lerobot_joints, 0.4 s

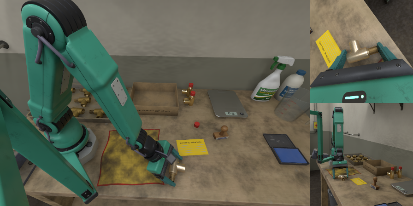R joints 56 26 139 -24 -170, 240 -353 22, 35 -52 -78, -89 -44 -11, 89. Camera 35 -460 590, 48 53 -70, 74 -68 0
{"j1.pos": 55.7, "j2.pos": 25.5, "j3.pos": 139.3, "j4.pos": -23.7, "j5.pos": -169.6, "grip.pos": 81}

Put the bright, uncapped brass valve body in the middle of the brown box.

{"j1.pos": 55.3, "j2.pos": 21.7, "j3.pos": 139.8, "j4.pos": -20.4, "j5.pos": -169.3, "grip.pos": 72}
